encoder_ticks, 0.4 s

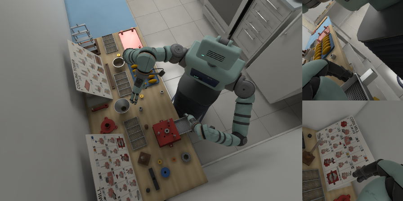R joints 106 67 -32 101 141 -150 113, 518 -218 358, 0 0 -100, 100 0 0, 81, tips 13 -10 103, 18 89 104, 3 90 105. L joints 62 38 -29 112 141 -120 -5, 406 67 65, -3 -4 -100, 54 84 -4, 81, tips 12 17 100, 18 -86 105, 4 -87 107. Torso joints 148. Base. Camera 743 21 1047, -31 -24 -92, -55 83 -3
3252,2807,1683,3192,3650,340,3337,81,13,-10,103,18,89,104,3,90,105,2759,2485,1721,3327,3652,681,1994,81,12,17,100,18,-86,105,4,-87,107,148,0,0,2048

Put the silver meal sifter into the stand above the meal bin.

3252,2807,1683,3192,3650,340,3337,81,13,-10,103,18,89,104,3,90,105,2768,2477,1716,3305,3650,678,1986,77,12,0,104,17,-73,108,5,-78,107,148,0,0,2048
